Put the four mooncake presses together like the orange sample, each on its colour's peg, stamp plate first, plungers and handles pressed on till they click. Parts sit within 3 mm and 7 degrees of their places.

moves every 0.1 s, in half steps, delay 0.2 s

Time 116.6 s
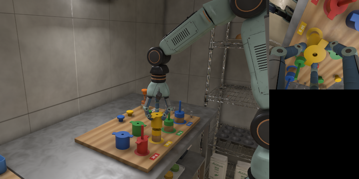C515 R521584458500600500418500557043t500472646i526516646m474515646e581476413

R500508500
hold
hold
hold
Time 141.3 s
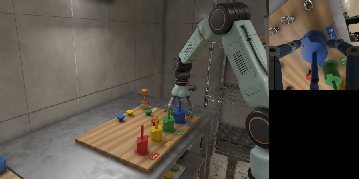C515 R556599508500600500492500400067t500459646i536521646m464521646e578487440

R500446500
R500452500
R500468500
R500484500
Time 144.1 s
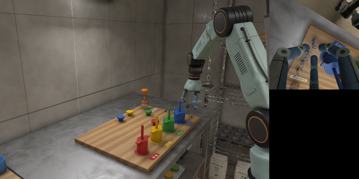C515 R575595521500600500439500421025t500479647i518510647m482510647e584489446

R498536500
R500540500
R502536500
R500524500
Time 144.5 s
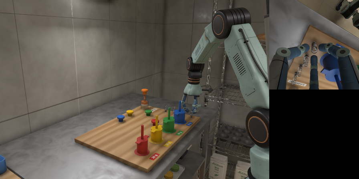C515 R575602521500600500439499421025t500479647i518510647m482510647e583491448

R500514500
hold
hold
R500500500
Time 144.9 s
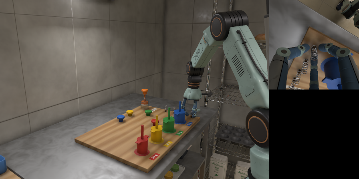C515 R575607521500600500439500421026t500479647i518510647m482510647e583493451

hold
Rt500505500i495498500m505498500
hold
Rt500505500i495497500m505497500
Rt500505500i495497500m505497500
Rt500505500i495497500m505497500
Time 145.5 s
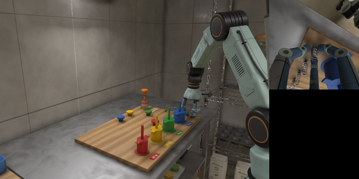C515 R575607521500600500439500421018t500483647i514509647m485509647e583493451

Rt500503500i497498500m505497500
Rt500502499i496497498m504498498
Rt500506497i492495495m508495495
Rt500509495i488493492m511493492
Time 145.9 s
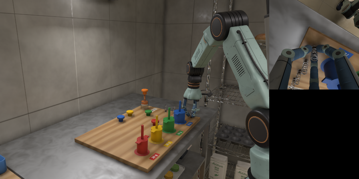C515 R575606521500600500439500421012t500486648i512507648m488507648e583493450

Rt500510495
R500498500
R500486500
R500468500i490493494
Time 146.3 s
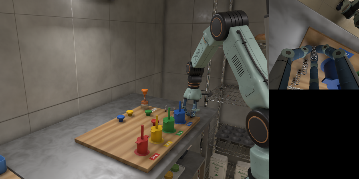C515 R575607521500600500439500421010t500486647i511507646m489506646e583493451

R497440496500502498500
R490416489
R477408473500502500500
R465412457500502500500
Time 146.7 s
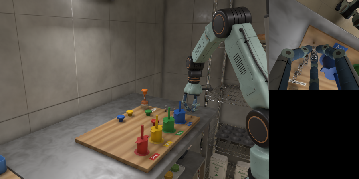C515 R575597520500600500438500421010t500486647i511506646m489506646e583490447

R452422443500504500500
R442436432
R437448425498504500500
R433458422498504500500
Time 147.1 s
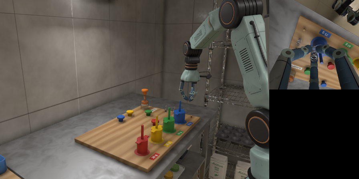C515 R565577508500600501437501423010t500486647i511506646m489506646e583481429

R430468420498504500500
R430474418498506500500
R430480416
R428484417498504500500
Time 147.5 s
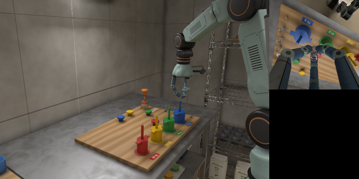C515 R552570493501600500434501425010t500486647i511506646m489506646e584477419

R428488417498504502500
R428492417498504502500
R427496415500504500500
R427500415498506500500
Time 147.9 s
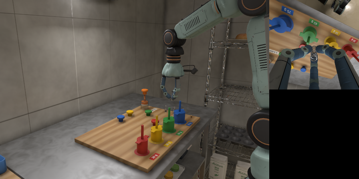C515 R537567474500600500432501427010t500486647i511506646m489506646e587475410

R428504417
R426508417498504502500
R428512417
R428518417498504500500
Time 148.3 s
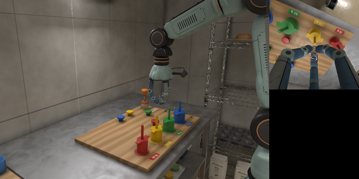C515 R522566455501600500430501429010t500486647i511506646m489506646e588474408

R433526424498504500500
R440534433i491493495m510494495
R463536459
R483534483
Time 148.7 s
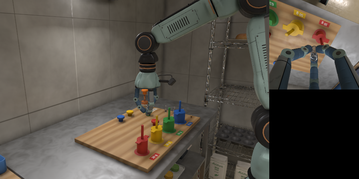C515 R507571438501600500428501431010t500486647i511506646m489506646e584475409

R495520497
R498508500500502502500
R500502500
R500500500500500500500
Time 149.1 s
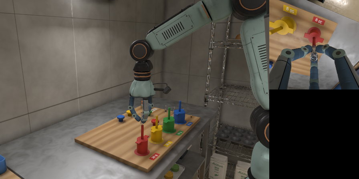C515 R504576434500600500427500431011t500486647i511506647m489507646e579476411

R500500500
R500502500
R502504498
R502506498
R500508500
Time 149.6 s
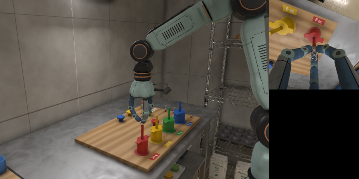C515 R504576434500600500427500431011t500486647i511506647m489507646e579476411

R500510500
R500510500
R500508500
R500508500
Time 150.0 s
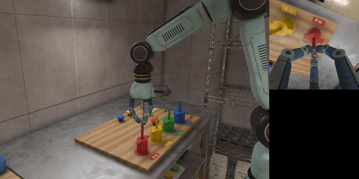C515 R504578434500600500427500431011t500486647i511506647m489507646e579477411

hold
hold
hold
R500510500
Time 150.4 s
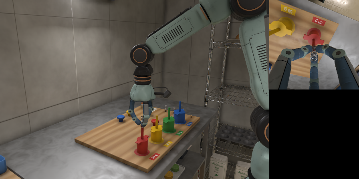C515 R504580434500600500427500431011t500486647i511506647m489507646e578477411

R500520500t500510495m509493495
R500532500
R500540500
R500544500
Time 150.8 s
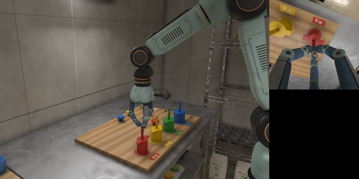C515 R504582434500600500427500431011t500486647i511506647m489506647e577477411

R500540500
R500526500
R502514500
R500506500
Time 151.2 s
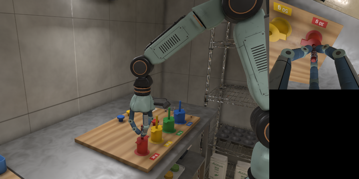C515 R504591434500600500427500431011t500487647i511506647m489506647e573479413

R500502500
hold
hold
Rt500505497i495497497m505496497
Rt500499500i499500500m501500500
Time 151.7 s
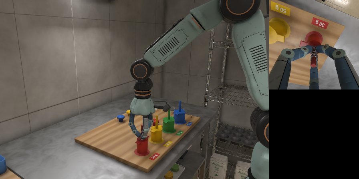C515 R504593434500600500427500431011t500487647i511506647m489506647e572479413

Rt500498500i502501500m498501500
Rt500496500i504502500m496502500
Rt500493500i507504500m493504500
Ri506503500
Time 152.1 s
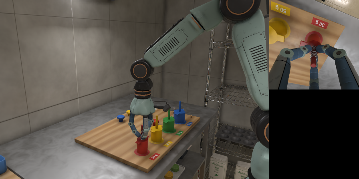C515 R504593434500600500427500431014t500484647i512507647m487507647e572479413

Rt500497500i504502500m496502500
Rm499501500
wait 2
R500492500
R500480500
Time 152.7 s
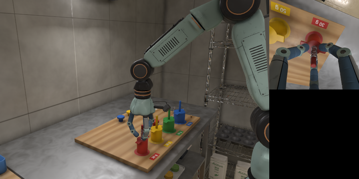C515 R504593434500600500427500431027t500479647i518511647m482511647e572479413

R500460500
R500434500
R504426512
R511438533
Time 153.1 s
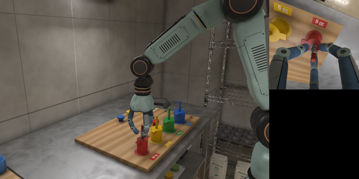C515 R504586434500600500427500431027t500479647i519511647m482511647e576477412

R521456557
R529474580
R535486594
R536492597
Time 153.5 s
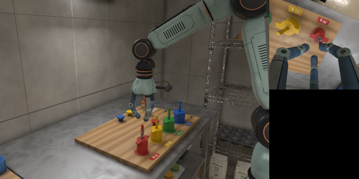C515 R506575440500600500427500431027t500479647i519511647m482511647e580476411

R536498599
R536500599
R536504599
R538506599
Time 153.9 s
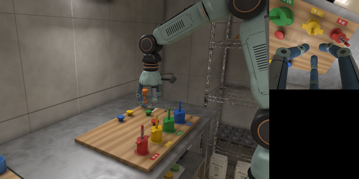C515 R514572461500600500427500431027t500479647i519511647m482511647e579477414

R536508599
R536508597500500500500
R536510597
R536514599
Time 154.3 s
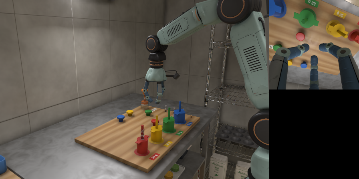C515 R522573483500600500427500431027t500479647i519511647m482511647e576480422

R536516597
R536518595
R536520595
R536526597
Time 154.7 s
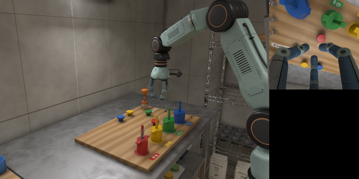C515 R530576507500600499427499431027t500479647i519511647m482511647e572488438

R536530595
R533536594
R530544584
R526552573
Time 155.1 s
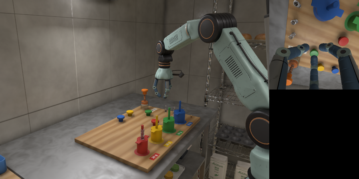C515 R537581526500600499427499431027t500479647i519511647m482511647e571496450

R519550552
R510540527
R503526508
hold
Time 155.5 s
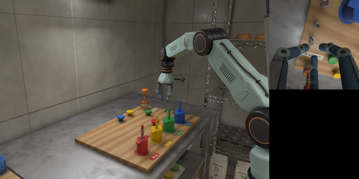C515 R543592542500600499427499431027t500479647i519511647m482511647e571508463

hold
hold
hold
R498510500
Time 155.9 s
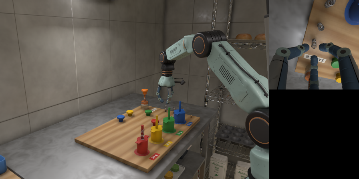C515 R543595543500600500427500431027t500479647i519511647m482511647e571510464

R498520500
R500530500
R500536500
R500538500
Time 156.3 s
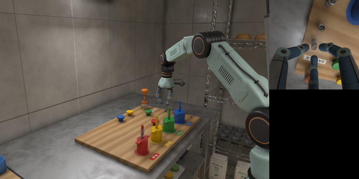C515 R543598543500600500427500431027t500479647i519511647m482511647e571510464

R500534500
R500524500
R500514500
R500506500
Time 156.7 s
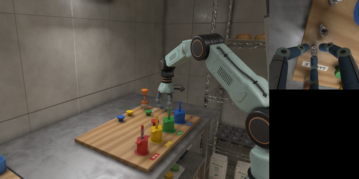C515 R543605543500600500427500431027t500479647i519511647m482511647e570513466

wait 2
R500500500
Rt500505500i495497500m505497500
hold
Rt500505500m505497500
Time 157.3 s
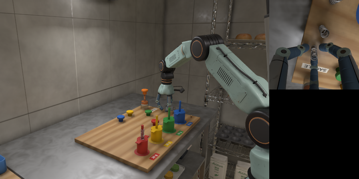C515 R543607543500600500427500431027t500479647i519511647m482511647e570513466

Rt500505500i495497500m505497500
Rt500505500i495497500m505497500
Rt500505500i495497500m505497500
Rt500502499i497498498m504498498
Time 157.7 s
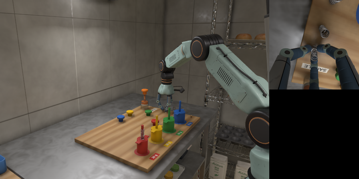C515 R543607543500600500427500431013t500486647i513507647m488507647e570513466

Rt500505497i493496495m508495495
Rt500508495i489494492m512493492
Rt500509495i488494493
R500498500
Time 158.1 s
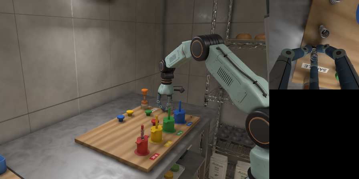C515 R543607543500600500427500431011t500486647i512506647m489507647e570513466

R500486500
R500470498
R499442492
R495420483
